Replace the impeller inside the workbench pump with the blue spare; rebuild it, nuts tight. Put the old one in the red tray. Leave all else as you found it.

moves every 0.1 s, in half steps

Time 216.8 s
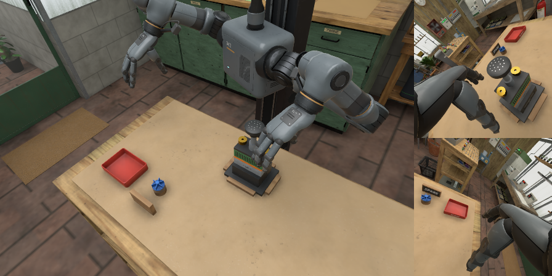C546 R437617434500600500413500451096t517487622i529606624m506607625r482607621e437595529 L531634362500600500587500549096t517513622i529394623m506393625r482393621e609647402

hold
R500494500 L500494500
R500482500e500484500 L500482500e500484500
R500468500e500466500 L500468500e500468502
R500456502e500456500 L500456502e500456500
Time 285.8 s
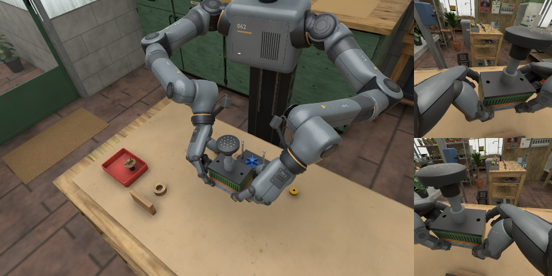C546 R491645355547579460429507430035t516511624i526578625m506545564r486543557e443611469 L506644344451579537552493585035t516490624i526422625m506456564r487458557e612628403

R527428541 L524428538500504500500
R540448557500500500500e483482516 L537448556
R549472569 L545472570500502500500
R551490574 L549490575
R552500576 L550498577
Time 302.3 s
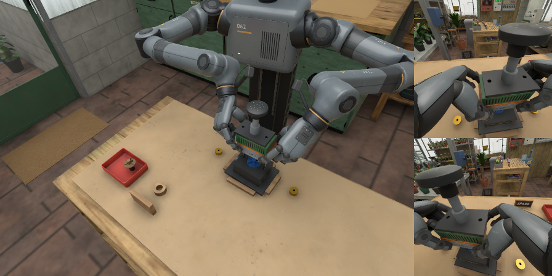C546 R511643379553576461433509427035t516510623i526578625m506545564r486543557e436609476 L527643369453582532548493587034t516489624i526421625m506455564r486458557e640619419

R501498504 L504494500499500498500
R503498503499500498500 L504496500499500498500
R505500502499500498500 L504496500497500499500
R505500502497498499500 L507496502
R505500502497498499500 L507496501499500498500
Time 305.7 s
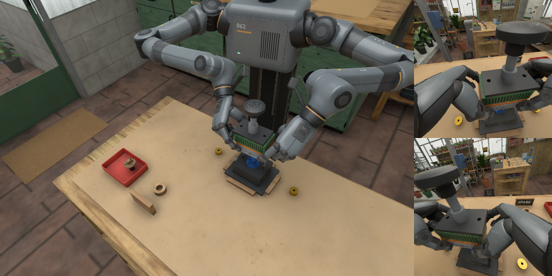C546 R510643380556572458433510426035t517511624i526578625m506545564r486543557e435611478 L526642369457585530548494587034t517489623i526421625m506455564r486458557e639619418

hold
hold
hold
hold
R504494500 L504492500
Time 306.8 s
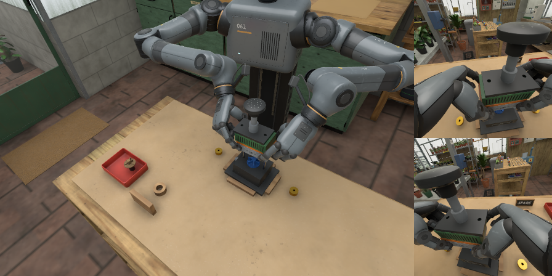C546 R510642380556572459433510426035t517511624i526578625m506545564r486543557e435610478 L526641369457585530548493587034t517489623i526421625m506455564r486458557e639618418

L508496503
R505500502498498501500 L508498503497498499500
R505502502 L506502504
R505506502500498500500 L505506502
R503498501 L504498500500500500500
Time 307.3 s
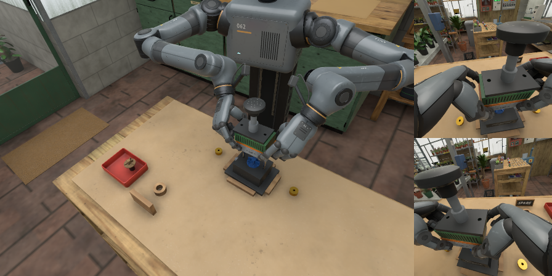C546 R510643380556571458433509426035t517511624i526578625m506545564r486543557e435610478 L526641369457585529548495588034t517489623i526421625m506455564r486458557e640618418

R504496500
R506496500
L505496502
L505496502
hold
L507496501502498499500
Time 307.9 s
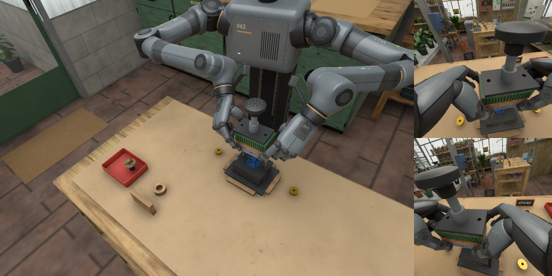C546 R510642380556572459433510426035t517511624i526578625m506545564r486543557e435610478 L527641369457586529548495587034t517489623i526421625m506455564r486458557e640618418

R507494501 L507494501
R505492502 L505492502
L505490502
L505492502
hold
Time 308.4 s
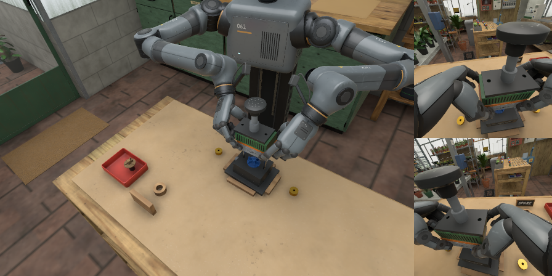C546 R511642380556572459433510426035t517511624i526578625m506545564r486543557e435610478 L527641369457585529548494588034t517489623i526421625m506455564r486458557e640618418

hold
hold
R503498503 L504498505501498502500
R501500504 L504500505
R501502504500496500500 L504502505
R503506503 L503506503
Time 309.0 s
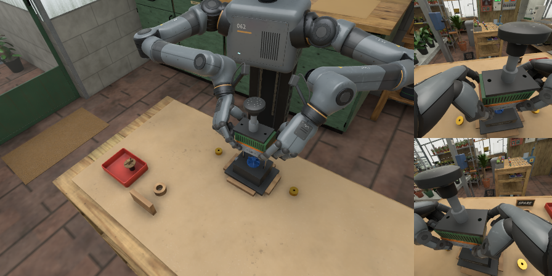C546 R510642380557572459434510426035t517511624i526578625m506545564r486543557e434610478 L526641370456585529548494588034t517489623i526421625m506455564r486458557e640618418

R505508502 L505510502
R504496500 L505496502
hold
hold
hold
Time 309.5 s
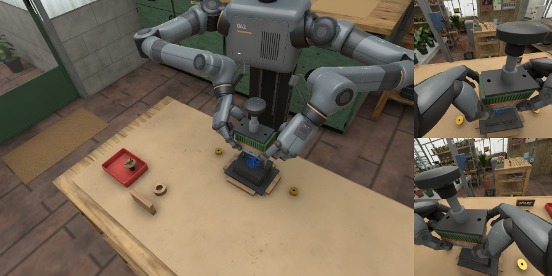C546 R510642380557572459434510426035t517511624i526578625m506545564r486543557e434610478 L527641370456585529548494588034t517489623i526421625m506455564r486458557e640618418

hold
hold
R505494502 L505492502
R505490502 L505488502
hold
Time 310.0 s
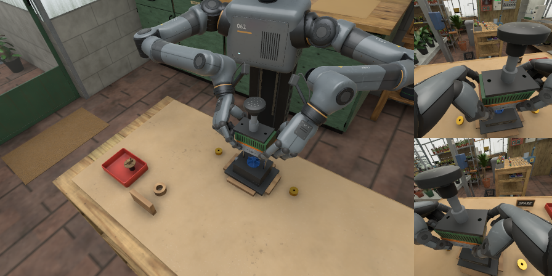C546 R511642380557572459434510426035t517511624i526578625m506545564r486543557e434610478 L527641370456585530548494588034t517489623i526421625m506455564r486458557e640618418

hold
hold
hold
R504496500501498502500 L504496500
R504496499 L506498498501498502500
R504498499 L506500498
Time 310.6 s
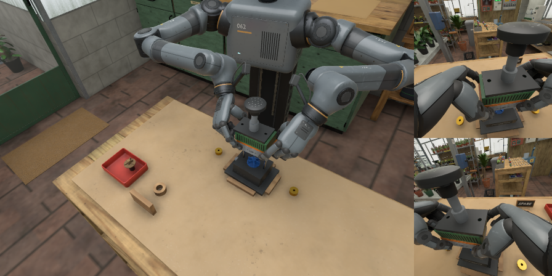C546 R511641380556572460434510425035t517511624i526578625m506545564r486543557e435609478 L527640369456585530547494588034t517489623i526421625m506455564r486458557e640618418

R504502499 L504502500
R504506499 L504506500
R504510499 L504510500502498499500
R504498500 L504498500500500500500
R504494500 L506494500500500500500
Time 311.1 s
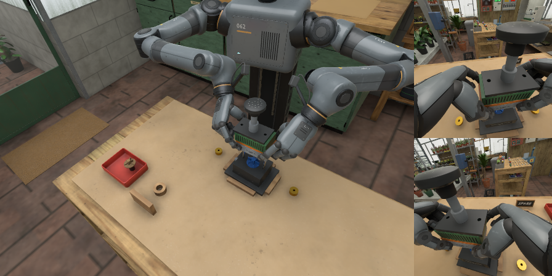C546 R510642380556572460434510426035t517510624i526578625m506545564r486543557e435610478 L526641369456585530548494588034t517489623i526421625m506455564r486458557e640618418

L506494500
hold
hold
hold
R504494500t501519498 L504492500502498499500
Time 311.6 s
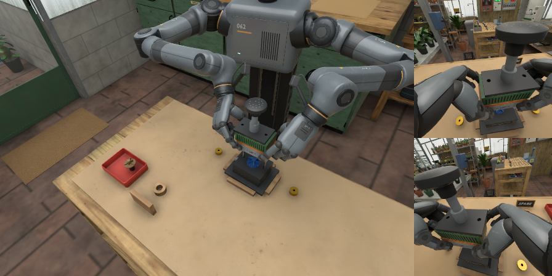C546 R510642380556572460434510425035t517510624i526578625m506545564r486543557e435609478 L527641369456585530548494588034t517489623i526421625m506455564r486458557e640618418

R504490500 L504488500
R504490500 L505488502
L505492502
hold
hold
hold
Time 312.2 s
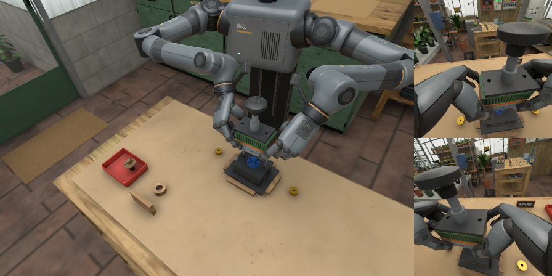C546 R511640379556572460434510426035t516510624i526578625m506545564r486543557e435609477 L527640369456585530547493588034t517489623i526421625m506455564r486458557e640618418

R501498502 L503498503500498500500
R499500503501496502500 L501498504
R499502503 L501502504
R501504502 L503504501501498502500
R503506501 L504508500
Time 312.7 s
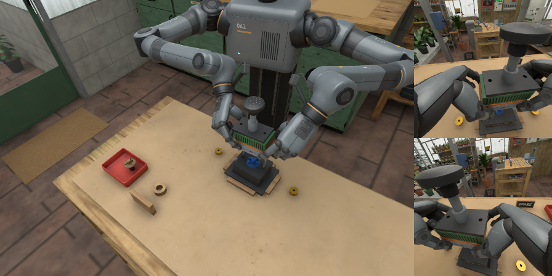C546 R510641380556573461435510425035t516510624i526578625m506545564r486543557e435609478 L526640369455584529547494588034t517489623i526421625m506455564r486458557e640618418

R504510500 L504510500
R504498500 L504496500500500500500
hold
hold
hold
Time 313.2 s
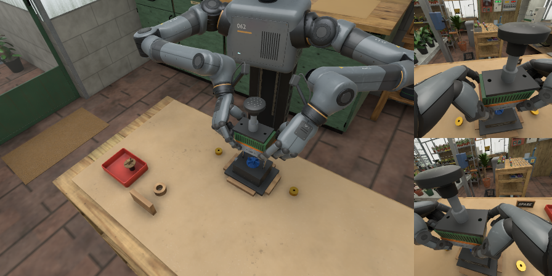C546 R510641380556573461435510425035t516510624i526578625m506545564r486543557e435609478 L526640369455584530547494588034t517489623i526421625m506455564r486458557e640618418

hold
hold
R504496500 L506494500502498499500
R504492500 L506490500
hold
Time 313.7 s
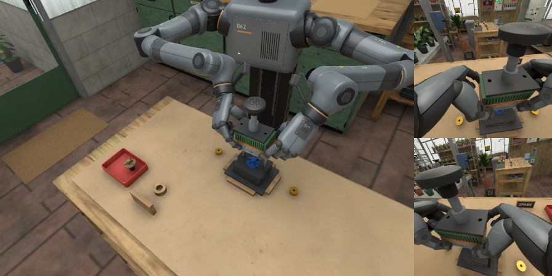C546 R510641379556573461435510425035t516510624i526578625m506545564r486543557e435609478 L526640369455584530547494588034t517489623i526421625m506455564r486458557e640618418

L503492503500498500500
L503494503
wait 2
R505496502t502520498 L505496502
R506498504 L506498504
R506500504499498503500 L506500504501498502500
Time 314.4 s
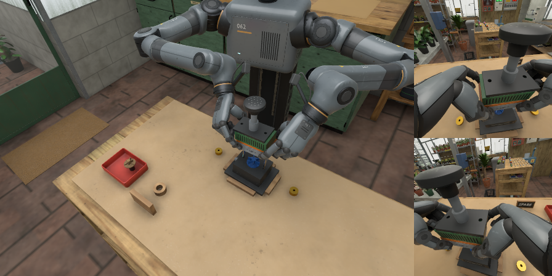C546 R510641380556573461434510425035t516511624i526578625m506545564r486543557e435609478 L527640369455584530547494588034t517489623i526421625m506455564r486458557e640618418

R503502503 L506504504
R505506502 L506506504
R504496500 L504496500
L504496500
hold
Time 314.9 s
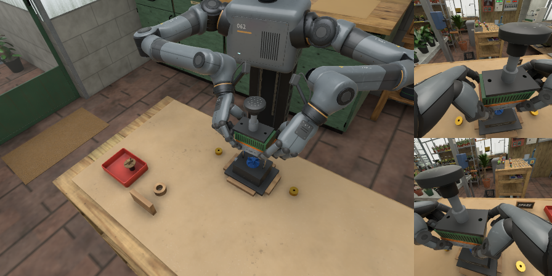C546 R510641380555573461434509425035t516510624i526578625m506545564r486543557e435609478 L526640369454584530546494588034t517489623i526421625m506455564r486458557e640618418

hold
R503500503
hold
R505498502 L506496504
R507494501 L508492503
R505490502 L507490501
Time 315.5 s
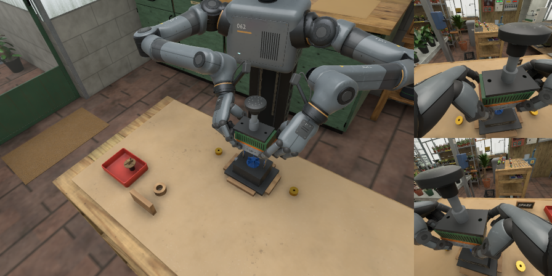C546 R510640380555573461435509425035t516510624i526578625m506545564r486543557e435608478 L527640369454584530546494588034t517489623i526421625m506455564r486458557e640618418

L505490502
hold
hold
hold
R503496503499498498500
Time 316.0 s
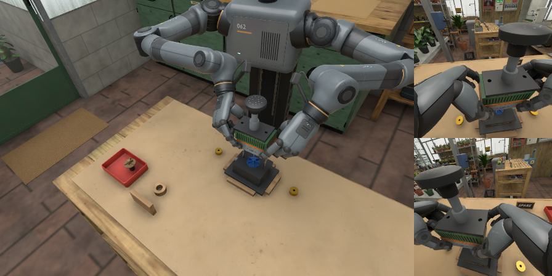C546 R510640380555574461435509425035t516510624i526578625m506545564r486543557e435608477 L527639369454584530546494588034t517489623i526421625m506455564r486458557e640618418

R503498503 L503494503499498498500
R501500504499498498500 L501496504
L501496504501500497500
R501502504 L503498503
R503504501 L505502502
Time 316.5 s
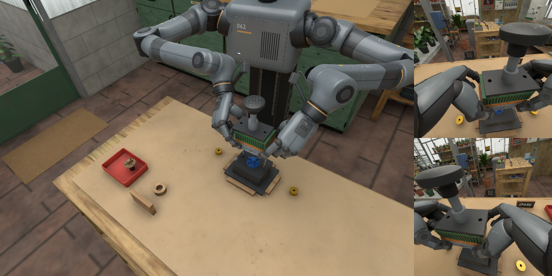C546 R510640380556573461435510425035t516510624i526578625m506545564r486543557e434609478 L526639370456585530546493588034t517489623i526421625m506455564r486458557e640618418

R503508501 L505506502500498500500
R504510500 L505510502
R504496500 L504496500
L506494500502500499500t503483499
hold
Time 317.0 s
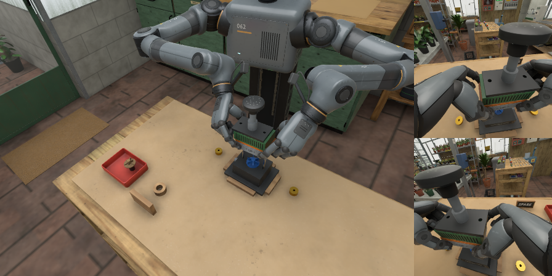C546 R510641380556573461435510425035t516510624i526578625m506545564r486543557e434609478 L526639370455584530546493588034t517489624i526421625m506455564r486458557e640618418

hold
hold
L504498500
hold
R503498503 L503498503
R500498504500500500500 L501498504
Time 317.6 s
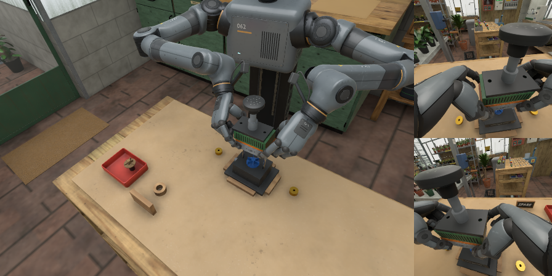C546 R510641380556573461435510425035t516510624i526578625m506545564r486543557e434609478 L526639370456585530546493588034t517489624i526421625m506455564r486458557e640618418

R500500504 L499498503500500500500
R500498504500500500500 L499498503500502500500
R498498505500500500500 L499498503
R498498505500500500500 L499498503
R498498505500500500500 L498498501500502500500
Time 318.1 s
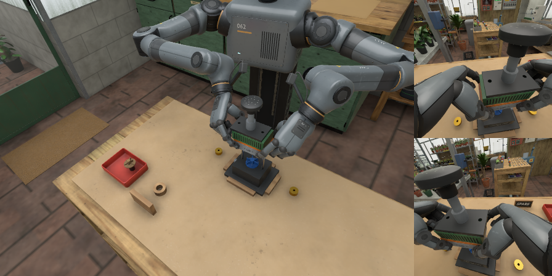C546 R509641381556573460434510426035t516511624i526578625m506545564r486543557e434609479 L525640370456585530547493588034t517489624i526421625m506455564r486458557e639619417

Rt503520498 L498496501
hold
R499498503500500500500 L501498502
hold
L501498502
R499492503 L501492502
R499482503 L499480503
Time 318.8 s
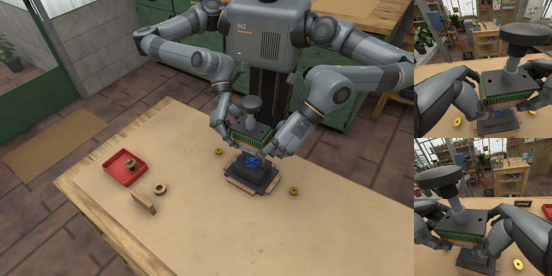C546 R508641381556573460433510426035t516511624i526579625m506545564r486543557e433609480 L525640370456585531548493587035t517490624i526422625m506455564r486458557e638619416

R489476487 L489476487
R470480462498500501500 L471480460
R456490442501502502500 L455492440501502502500
R447498433 L445498432
R449502432500502500500 L447504431
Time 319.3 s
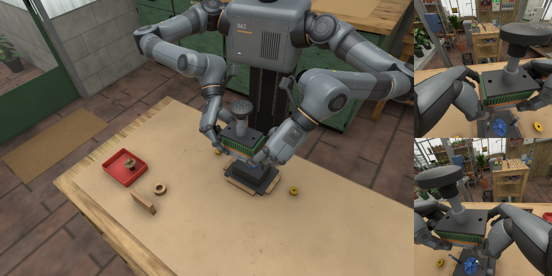C546 R500637370555573460432510427035t516511624i526579625m506545564r486543557e435607477 L515636359456584532549493587035t517490624i526422625m506455564r486458557e626622408

R450506434498502501500 L448508435501500502500
R456524442 L454524443
R464548452499502503500t504519497 L461548451499500503500
R475570465 L473570465
R487580479 L486582480498500501500
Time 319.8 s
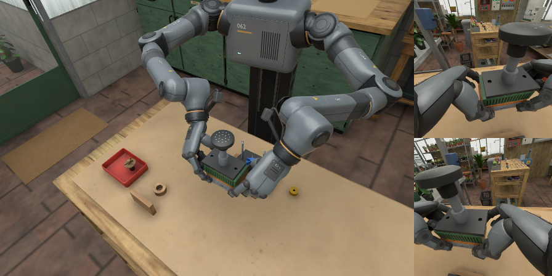C546 R488647355553574459431509428035t516511623i526579625m506545564r486543557e440612472 L503646344456584533551493586035t517490624i526422625m506455564r486458557e610627402

R494586490 L493584492
R496586495 L497586497e497530510
R496580495 L497580497e497526508
R496570495 L497574497e492526507
R497554499 L497556499e494520507
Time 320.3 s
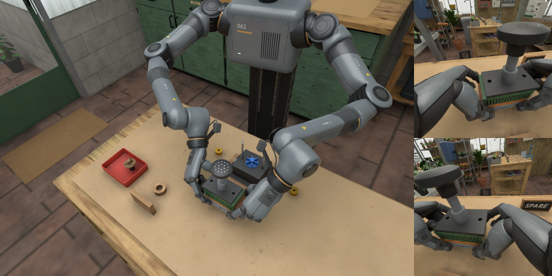C546 R487669353553574459431509428035t516511623i526579625m506545564r486543557e443622471 L502669342456584532551493586035t517490624i526422625m506455564r486458557e607635404

R500534500 L500534500
R501516502 L501514502
L501504502
R501500502
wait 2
Rt502510500i499490499
Rt499500500i500499500
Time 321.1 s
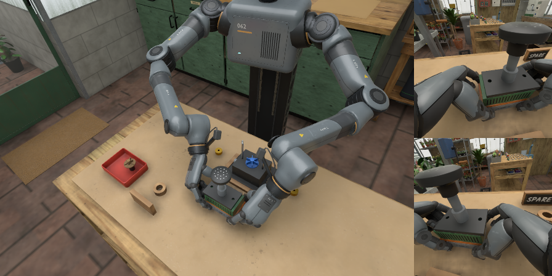C546 R486674353553574458431509428036t516510623i526579625m506545564r486543557e443624471 L502673342455583532551494586035t518490624i526422625m506455564r486458557e607637405

Rt500499500i500501500
R497500503t500499500i500501500 Lt502481498
R484494515501502504500t500498500i500502500
R471488524505502507500t500497500i500502500
R472478533506500509500t501493500i501509500m500499504r500499504
R483470539506500509500t501495500m500500506r500498506
